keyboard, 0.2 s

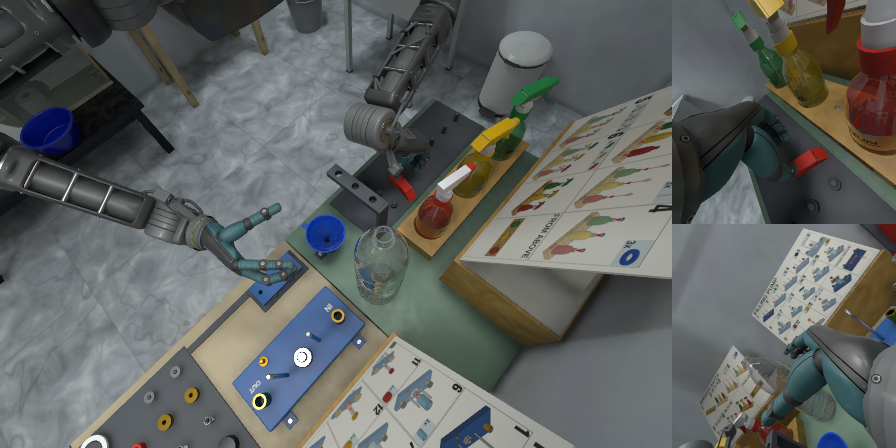R -138 479 198, 96 -4 27, 27 0 -96, 95, tips 15 -8 124, 21 101 126, 4 102 125, -13 102 121. L 108 640 426, -5 100 -2, -86 -5 -52, 35, tips 15 -22 124, 24 -72 125, 7 -72 125, -10 -40 66. Base. Camera 710, -8 91 41, 100 9 0

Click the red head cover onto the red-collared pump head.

L> a2 f17 q1 x1
